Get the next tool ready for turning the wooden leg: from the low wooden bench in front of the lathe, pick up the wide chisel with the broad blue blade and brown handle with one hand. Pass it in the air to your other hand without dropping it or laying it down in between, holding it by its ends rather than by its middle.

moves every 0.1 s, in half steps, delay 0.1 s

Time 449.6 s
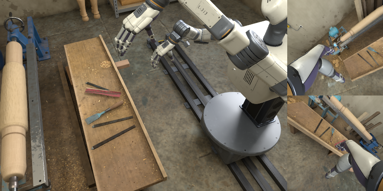C549 R523721505500600500406500465096t515488623i521606624m504606625r487607622l472604602e589720566 L492613406500600500594500535096t515512623i521394624m504394625r487393622l472396602e578614395

hold
B500498506
B500493520
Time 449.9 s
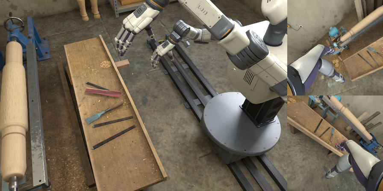C549 R523721504500600500406500465096t515488623i521606624m504606625r487607622l472604602e588720566 L492613405500600500593500535096t515512623i521394624m504394625r487393622l472396602e578614395

B500487538
B499482553
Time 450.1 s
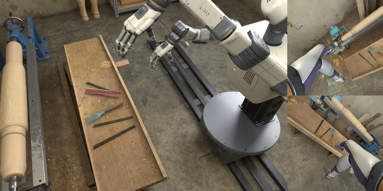C549 R521721502500600500408500462096t515488623i521606624m504606625r487607622l472604602e586720566 L493613402500600500592500538096t515512623i521394624m504394625r487393622l472396602e579614395

B499479562
B498480561
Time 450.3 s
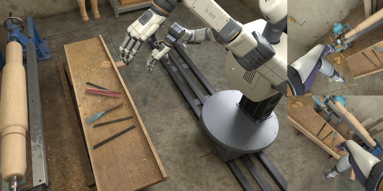C549 R515721494500600500412500452096t515488623i521606624m504606625r487607622l472604602e571720564 L498613392500600500588500548096t515512623i521394624m504394625r487393622l472396602e585614393

B497483552
B498488536
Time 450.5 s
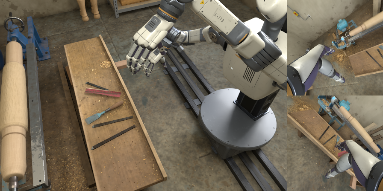C549 R511721487500600500416500445096t515488623i521606624m504606625r487607622l472604602e561720562 L503613384500600500584500555096t515512623i521394624m504394625r487393622l472396602e589614393

B499494517
hold
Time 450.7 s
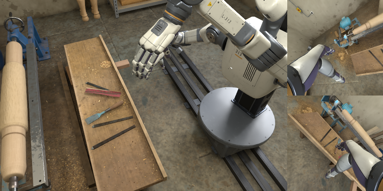C549 R509721485500600500418500443096t515488623i521606624m504606625r487607622l472604602e557720561 L504613381500600500582500558096t515512623i521394624m504394625r487393622l472396602e591614393

hold
hold
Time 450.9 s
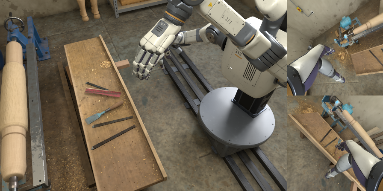C549 R510721485500600500418500443096t515488623i521606624m504606625r487607622l472604602e558720561 L505613382500600500582500557096t515512623i521394624m504394625r487393622l472396602e591614393

hold
hold
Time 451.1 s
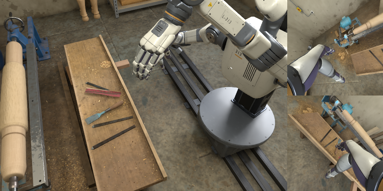C549 R510721485500600500418500443096t515488623i521606624m504606625r487607622l472604602e558720561 L505613382500600500582500557096t515512623i521394624m504394625r487393622l472396602e591614393

R475512497502510500500t500504501i500496501m500495500r500495500l500497502
R449526495504522499500t500512501i500488501m500488500r500488500l500491505
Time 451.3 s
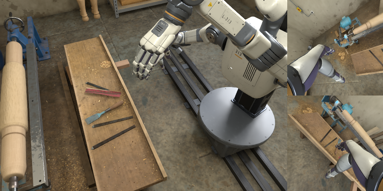C549 R510721485500600500418500443096t515488623i521605624m504606625r487606622l472604602e558720561 L505613382500600500582500557096t515512623i521394624m504394625r487393622l472396602e591614393

R426540491504534499500i500486501m500488500r500488500
R420544490504538499500t500512500i500489500m500488500r500488500l501491504
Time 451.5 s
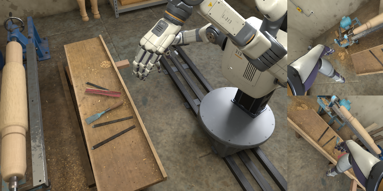C549 R503725484501600502413501451085t515497624i521596626m504598625r488598622l472598606e555719560 L505613382500600500582500557096t515512623i521394624m504394625r487393622l472396602e591614393

R416546491506540499500t500512500i500489500m500488500r500488500l501490503
R418546493506540501500t500513500i500489500m500488500r500488500l500489502
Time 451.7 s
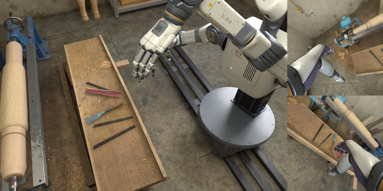C549 R495729483502600503407503463072t515503624i521589626m504590625r488590622l472593608e551718558 L505613382500600500582500557096t515512623i521394624m504394625r487393622l472396602e591614393

R422548492506542501500t500505500i500499500m500499500r500495500l500494501
R426548491506542501500t501517498i500493499m500496499r500496500l500496500
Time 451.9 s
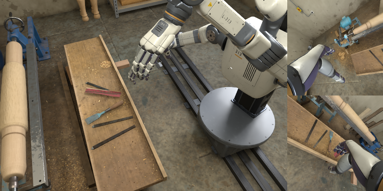C549 R485735483503600506402504480056t515512624i521582626m504583625r488582622l472584609e544719552 L505613382500600500582500557096t515512623i521394624m504394625r487393622l472396602e591614393

R428548491506540499500t500502500i500497500m500498500
R432548491506540499500t501515498i500489499m500492499
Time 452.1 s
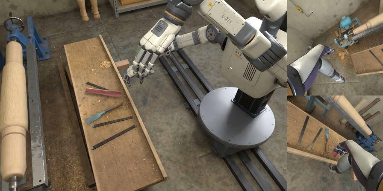C549 R480739482503600507400504491048t515519624i521580625m504583625r488581622l473583609e543720549 L505613382500600500582500557096t515512623i521394624m504394625r487393622l472396602e591614393

R434548492506540499500t499495500i500501500m500498500
R438546492506540501500
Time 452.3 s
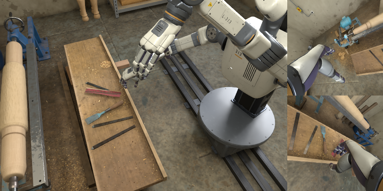C549 R473744481505599509400505505039t516523623i521575625m504578625r488580622l473582609e539722543 L505613382500600500582500557096t515512623i521394624m504394625r487393622l472396602e591614393

R443546493506542501500t499492501
R447548493506542501500i500501500
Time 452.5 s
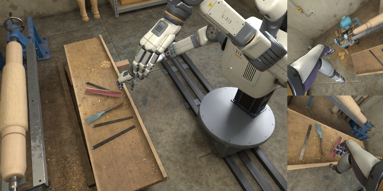C549 R465749481507599510403505523049t515515624i521579625m504579625r488580622l473582609e535725533 L505613382500600500582500557096t515512623i521394624m504394625r487393622l472396602e591614393

R449548493506540499500
R451548494506540499500
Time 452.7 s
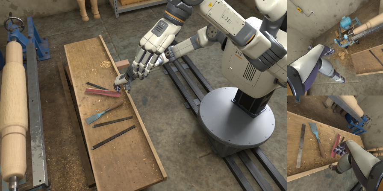C549 R460754480509599511407504536050t514515624i521579625m504579625r488580622l473582609e533726526 L505613382500600500582500557096t515512623i521394624m504394625r487393622l472396602e591614393

R455548494506540501500
R459548495508540501500
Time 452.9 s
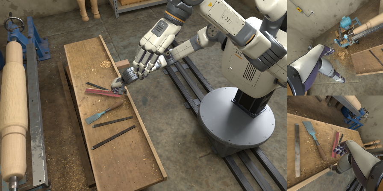C549 R457758480511599511411504546050t514515624i521579625m504579625r488580622l473582609e532727522 L505613382500600500582500557096t515512623i521394624m504394625r487393622l472396602e591614393

R461548495508540499500
R463546497506540499500
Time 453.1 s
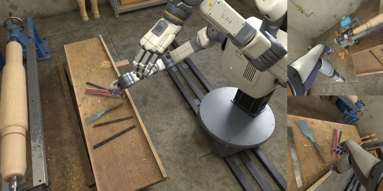C549 R453762479512598513419503558050t514515624i521579625m504580625r488580622l473582609e530727515 L505613382500600500582500557096t515512623i521394624m504394625r487393622l472396602e591614393

R469544496504536501500
R475538497504532501500
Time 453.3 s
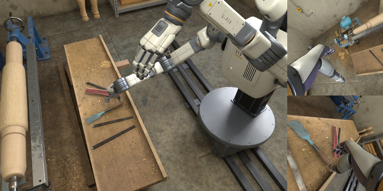C549 R449767479515598513427502569050t514515624i521579625m504580625r488580622l473582609e528726508 L505613382500600500582500557096t515512623i521394624m504394625r487393622l472396602e591614393

R484528498504524501500
R490518499504518499500
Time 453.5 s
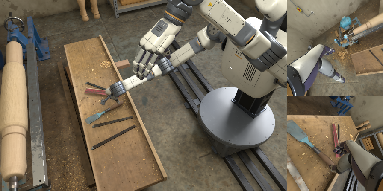C549 R447771479516598512435501576050t514515624i521579625m504580625r488580622l473582609e526724502 L505613382500600500582500557096t515512623i521394624m504394625r487393622l472396602e591614393

R496510499
hold
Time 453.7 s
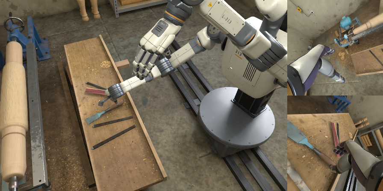C549 R446772479517598513439500579050t514515624i521579625m504579625r488580622l473582609e525722498 L505613382500600500582500557096t515512623i521394624m504394625r487393622l472396602e591614393

hold
hold
R500514502
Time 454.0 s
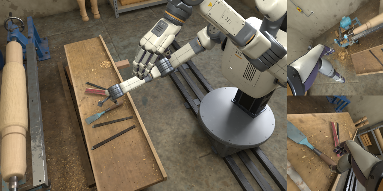C549 R446773479517598513439500580050t514515624i521579625m504579625r488580622l473582609e524722497 L505613382500600500582500557096t515512623i521394624m504394625r487393622l472396602e591614393

R503530504
R503544506
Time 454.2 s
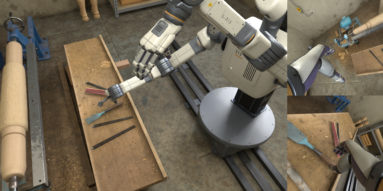C549 R446774479517598513439500579050t514515624i521579625m504579625r488580622l473582609e525723497 L505613382500600500582500557096t515512623i521394624m504394625r487393622l472396602e591614393

R503544504498502502500
R502542502
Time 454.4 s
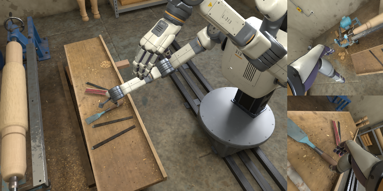C549 R447779480517598513439500579050t514515624i521579625m504579625r488580622l473582609e525723496 L505613382500600500582500557096t515512623i521394624m504394625r487393622l472396602e591614393

R502540500500500500500
R500532500
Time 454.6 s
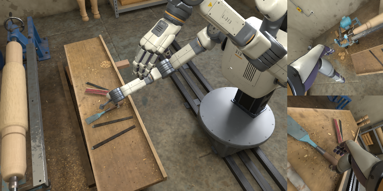C549 R447782480516598512440500580050t514515624i521579625m504579625r488580622l473582609e526724496 L505613382500600500582500557096t515512623i521394624m504394625r487393622l472396602e591614393

R500522500
hold
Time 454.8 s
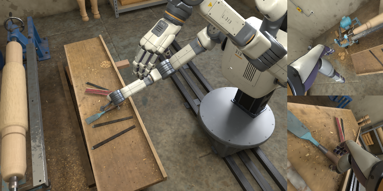C549 R447785480516598513440500580050t514515624i520579625m504579625r488580622l473582609e526724494 L505613382500600500582500557096t515512623i521394624m504394625r487393622l472396602e591614393

R502516500
Rt501500500
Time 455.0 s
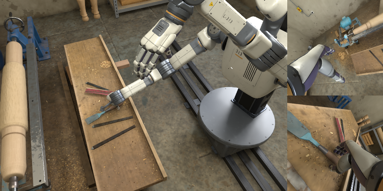C549 R446785480516598513440499580050t514514624i520578625m504579625r488580622l473582609e526723494 L505612382500600500582500557096t515512623i521394624m504394625r487393622l472396602e591614393

Ri502502501
hold
R504508497i503502501
R507498493t502500500
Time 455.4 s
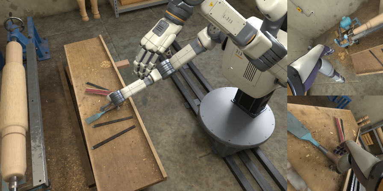C549 R446785480515598513440499580050t514514624i520578625m504579625r488580622l473582609e526724494 L505613382500600500582500557096t515512623i521394624m504394625r487393622l472396602e591614393

R507492493t501505500i501496500m500496500r500495500l500496500
R503494496t500505500i500495500
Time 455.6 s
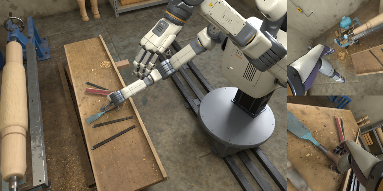C549 R447785479516598513440499580050t515515624i522580626m504579625r488580622l473582609e526724494 L505613382500600500582500557096t515512623i521394624m504394625r487393622l472396602e591614393

Rt499505500i499495500m500496500r500495500l500496500
Rt499504500i500495500m500496500r500495500l500496500
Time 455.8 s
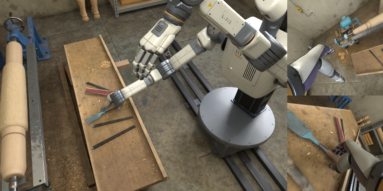C549 R447784478516598513440500580044t516518624i521576625m504576625r488576622l473579609e526724494 L505613382500600500582500557096t515512623i521394624m504394625r487393622l472396602e591614393

Rt500504500i500495500m500496500r500495500l500496500
Rt500504500i500495500m500496500r500495500l500496500
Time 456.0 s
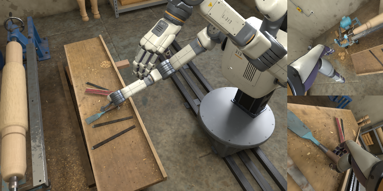C549 R447784478516598513440500580039t515520624i521574626m504574625r488574622l473577609e526724494 L505613382500600500582500557096t515512623i521394624m504394625r487393622l472396602e591614393

Rt500504500i500495500m500496500r500495500l500496500
Rt500504500i500494500m500496501r500495500l500495500
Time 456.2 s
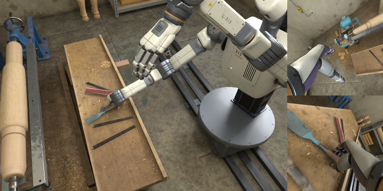C549 R447784478517598512440500580032t515523624i521570626m504571625r488569622l472573609e526724494 L505613382500600500582500557096t515512623i521394624m504394625r487393622l472396602e591614393

Rt500504500i500499500m500496501r500495500l500495500
Rt500504500i500501500m500495500r500495500l500495500
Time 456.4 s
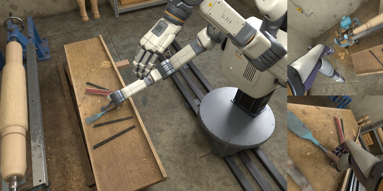C549 R447784478517598512440500580029t515525624i521568626m504569625r488567622l472571609e526724494 L505613382500600500582500557096t515512623i521394624m504394625r487393622l472396602e591614393

Rt500499500m500494500r500495500l500495500
Rt500501499i500498499m500499499r500499500l500495500
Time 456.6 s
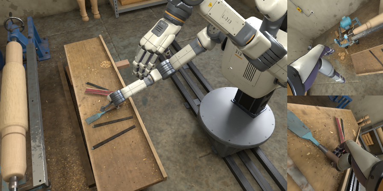C549 R447784478517598512440500580026t515526625i521568626m504567626r488564622l472568609e526724494 L505613382500600500582500557096t515512623i521394624m504394625r487393622l472396602e591614393

Rt501516496i499490498m500497498r500497499
Rt503531489i499484495m500494497r500496499
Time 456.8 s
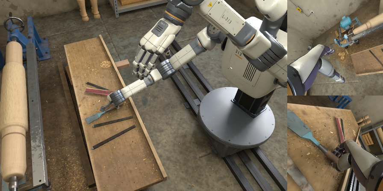C549 R447784478517598513440500580027t515525624i521568625m504565626r487563622l472565609e526724494 L505613382500600500582500557096t515512623i521394624m504394625r487393622l472396602e591614393

Rt504538484i499481493m500490496r500495498
Rt504536484r501494498
